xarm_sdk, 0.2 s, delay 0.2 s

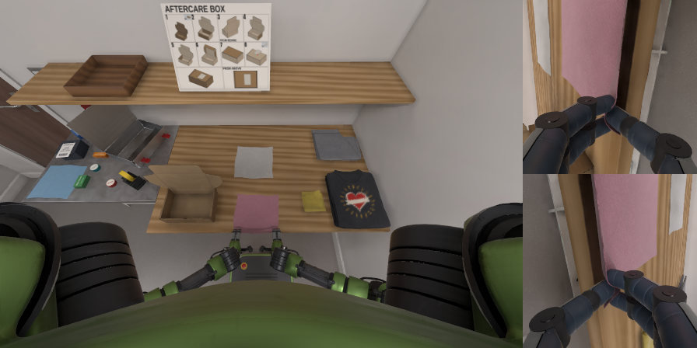R 287 -75 28, 81 0 -59, 59 0 81, 0, tips 0 -4 146, 12 4 147, -12 5 147. L 285 125 28, 81 0 -59, -59 0 -81, 0, tips 0 5 145, 12 -3 147, -12 -3 147. Base. Head 0 60. Camera 97 1 975, 50 0 -87, 0 -100 0
right.set_servo_cartesian([287.0, -74.7, 28.2, 126.1, -0.1, 90.1])
right.set_gripper_position(0)
right.move_thumb(0.0, -4.1, 145.7)
right.move_index(11.5, 3.9, 146.7)
right.move_middle(-11.5, 5.0, 146.7)
left.set_servo_cartesian([285.5, 124.7, 28.1, -126.1, 0.0, -90.0])
left.set_gripper_position(0)
left.move_thumb(0.0, 4.6, 145.4)
left.move_index(11.5, -3.3, 147.1)
left.move_middle(-11.5, -2.8, 147.1)
base.move(0.0, 0.0, 0.0)
head.move(0.1, 60.1)

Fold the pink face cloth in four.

right.set_servo_cartesian([321.7, -76.5, 62.2, 136.4, -0.2, 90.1])
right.move_thumb(0.0, 21.0, 130.3)
right.move_index(11.5, -15.5, 136.4)
right.move_middle(-11.5, -15.1, 136.3)
left.set_servo_cartesian([320.9, 124.1, 62.5, -136.2, -0.1, -90.0])
left.move_thumb(0.0, -19.8, 130.6)
left.move_index(11.5, 17.3, 136.4)
left.move_middle(-11.5, 17.5, 136.1)
base.move(0.0, 0.1, 0.0)
head.move(-0.1, 60.1)
